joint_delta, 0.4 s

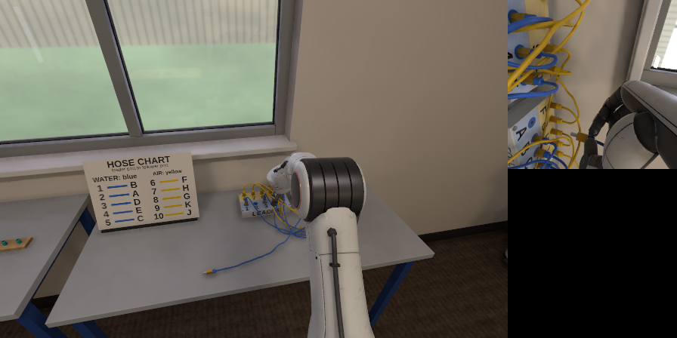R joints 7 36 93 -125 34 55, 821 -241 162, 21 -83 -52, 98 21 5, 0, tips 25 51 156, 26 78 157, 9 64 89, -15 61 79, -31 59 72. Torso joints 469. Base. Camera 30 140 774, 82 -15 -56, -18 -98 0

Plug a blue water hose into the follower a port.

R501512496483493515500t504523486i505480488m500500500r500500500l501499501 B500500500
